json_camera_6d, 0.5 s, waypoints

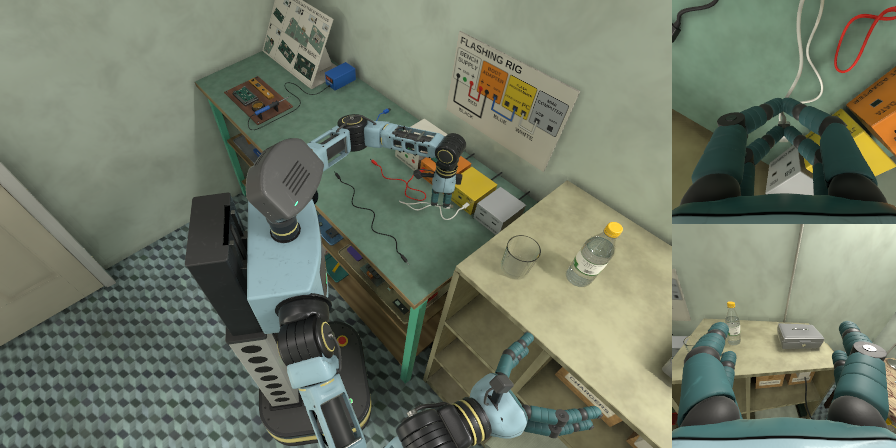R 329 237 653, 92 -31 24, 38 60 -71, 112, tips 19 -66 131, 19 66 131, -19 66 131, -19 -66 131. L 326 -70 1351, 5 61 79, 19 -79 59, 0, tips 19 3 130, 19 -6 130, -19 -7 132, -19 7 132. Base. Camera 1157, -7 -60 -80
{"right": {"position": [0.329, 0.237, 0.653], "rotation": [-0.074, -0.743, -0.665, 0.382, 0.595, -0.707], "gripper": 0.112, "thumb": [0.019, -0.066, 0.131], "index": [0.019, 0.066, 0.131], "middle": [-0.019, 0.066, 0.131], "ring": [-0.019, -0.066, 0.131]}, "left": {"position": [0.326, -0.070, 1.351], "rotation": [-0.981, -0.117, 0.157, 0.188, -0.785, 0.590], "gripper": 0.000, "thumb": [0.019, 0.003, 0.130], "index": [0.019, -0.006, 0.130], "middle": [-0.019, -0.007, 0.132], "ring": [-0.019, 0.007, 0.132]}, "base": [0.000, 0.000, 0.000]}

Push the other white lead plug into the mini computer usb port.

{"right": {"position": [0.330, 0.238, 0.653], "rotation": [-0.076, -0.743, -0.665, 0.383, 0.594, -0.707], "gripper": 0.112, "thumb": [0.019, -0.066, 0.131], "index": [0.019, 0.066, 0.131], "middle": [-0.019, 0.066, 0.131], "ring": [-0.019, -0.066, 0.131]}, "left": {"position": [0.401, -0.020, 1.326], "rotation": [-0.906, 0.366, -0.214, -0.420, -0.707, 0.570], "gripper": 0.000, "thumb": [0.019, -0.017, 0.118], "index": [0.019, 0.022, 0.111], "middle": [-0.019, 0.026, 0.109], "ring": [-0.019, -0.026, 0.109]}, "base": [0.000, 0.000, 0.000]}
